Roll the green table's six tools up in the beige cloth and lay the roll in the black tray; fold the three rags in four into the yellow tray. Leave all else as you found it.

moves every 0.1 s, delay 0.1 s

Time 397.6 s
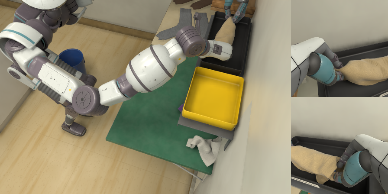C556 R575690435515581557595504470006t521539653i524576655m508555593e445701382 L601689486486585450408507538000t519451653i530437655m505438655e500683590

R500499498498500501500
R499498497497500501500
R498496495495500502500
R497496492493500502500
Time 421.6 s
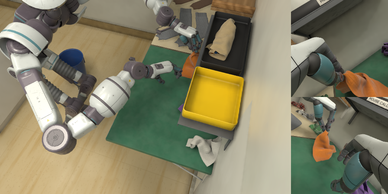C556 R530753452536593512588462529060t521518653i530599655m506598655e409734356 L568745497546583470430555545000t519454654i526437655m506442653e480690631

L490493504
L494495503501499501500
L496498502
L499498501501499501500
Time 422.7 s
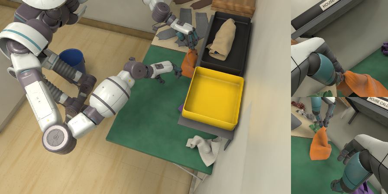C556 R530753452536593512588462529060t521518653i530599655m506598655e409734356 L564742499545585473427552545000t519454654i526437655m506442653e479688632

R496500496 L496497499
R493500493500500499500 L493493499500499501500e499491498
R490500492500501498500 L490490498501498502500e499489498
R487500489 L487487496501498502500e499489498
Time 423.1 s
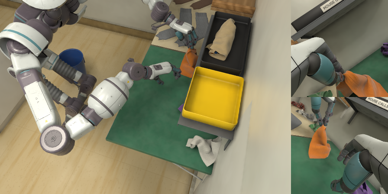C556 R527753450537592512588461529060t521518653i530599655m506598655e405734354 L561739499545586474426552544000t519454654i526437655m506442653e479685632

R485500487501501498500 L486487496502498502500e499490499
R484500485501501498500 L485485496502497503500e500492498
R483501485501501498500 L483484495502497503500e501497498
R482501484501501498500 L483483494502497503500e501495498
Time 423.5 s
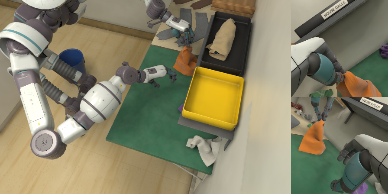C556 R521753444540591512587458527060t521518653i530599655m506598655e396734350 L555733497543588478423548542000t519454654i526437655m506442653e478683631

R482500485501501498500 L483483493502497503500e502491495
R482500485501502498500 L483483493502497503500e503493494
R484500486501502497500 L483483493501497503500e504498494
R485501488 L485486493501497503500
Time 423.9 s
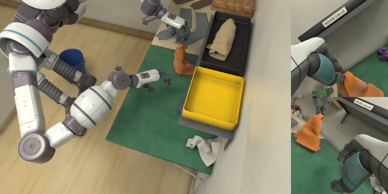C556 R514753438544589513586454524060t521518653i530599655m506598655e385734346 L547726495540590481419544539000t519454654i526437655m506442653e480681629

R487501490500501498500t500501500 L487487492501497502500
R488501491501501498500i500499500m500499500 L488488490501497502500
R489500491502501498500 L487487488501497502500
R489500492503500497500t500504500i500497500m500498500 L487486485501496502500e510493483
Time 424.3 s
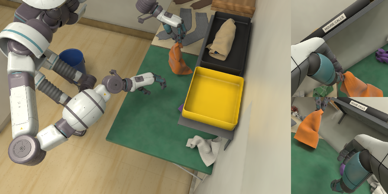C556 R509753434547587513585452522059t521518653i530598655m506598655e376734344 L542721491538591484416541536000t519454654i526437655m506442653e482677625

R489501492504500497500t500501500i500498500 L486487483501496502500e513498479
R489501492505501497500t500503500i500498500 L485488482501496502500
R489501492506501497500t500500499 L485488481501496502500
R488501493506500497500t500500499 L485487479501496502500
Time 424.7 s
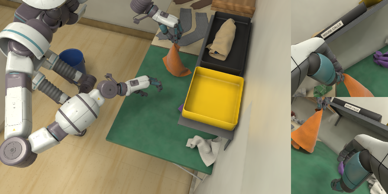C556 R504753431551584519582446518055t522521653i530596655m506596655e367734342 L536716484536592487413539532000t519454654i526437655m506442653e486674616

R489500492506500497500t499500500 L485487479501496502500
R490500493506501497500t500500501i500499500m500499500 L485488479501496502500
R491502494506501498500t500501501m500498500 L487489480501496502500
R492501495506500498500t500503500i500497500 L488490481501497501500
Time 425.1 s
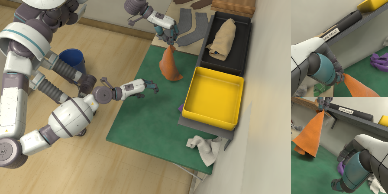C556 R500753428554580525580442512054t521521654i530595655m506596655e358734341 L530711475534593490411536527000t519454654i526437655m506442653e490669605

R492501496505500498500t500502500i500499500 L489491483501497501500
R493500497504500498500i500499500m500499500e488497499 L490493486
R495501497504500498500i500499500 L492494488501498501500
R497500497503500499500m500499500 L495496492
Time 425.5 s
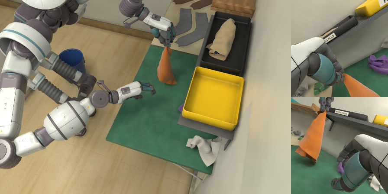C556 R497753427557576531578438508051t521522654i530593655m506594654e353734341 L525707469533594492409534524000t519454654i526437655m506442653e492665596

L497497495500499501500
hold
R500500500
L500500500
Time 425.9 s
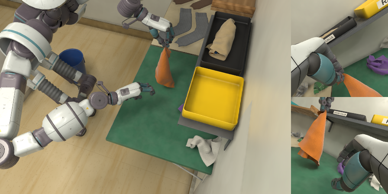C556 R497753427557576531579439508050t521522654i530593655m506593654e352733341 L525707468533594492409534524000t519454654i526437655m506442653e493664595

hold
hold
hold
hold
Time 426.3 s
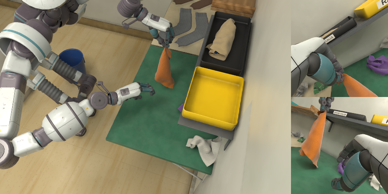C556 R497753427557576531579439508050t521522654i530593655m506593654e352733341 L525707468533594492409534524000t519454654i526437655m506442653e493664594

hold
hold
hold
hold
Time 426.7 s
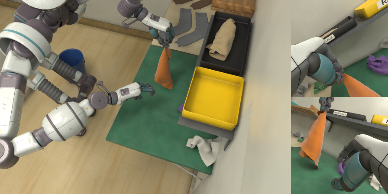C556 R497753427557576531579439508050t521522654i530593655m506593654e352733341 L525707468533594492409534524000t519454654i526437655m506442653e493664594

hold
hold
hold
hold
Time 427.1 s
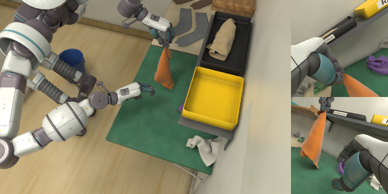C556 R497753427557576531579439508050t521522654i530593655m506593654e352733341 L525707468533594492409534524000t519454654i526437655m506442653e493664595

hold
hold
hold
hold
